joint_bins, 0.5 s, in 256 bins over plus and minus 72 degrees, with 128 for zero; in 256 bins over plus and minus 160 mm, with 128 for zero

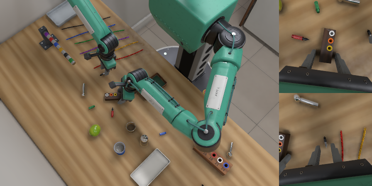R joints 117 27 -128 126 -98 59 107, 470 -115 834, 21 -4 -98, -18 -98 0, 30. L joints 88 34 -102 124 61 -66 -121, 497 38 818, 32 -26 -91, -62 -78 1, 55. Torso joints 531. Camera 755 493 2051, -25 -30 -92, -76 65 -1

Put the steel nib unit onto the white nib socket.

120 128 129 127 121 130 130 69 114 138 128 140 81 137 146 128 129
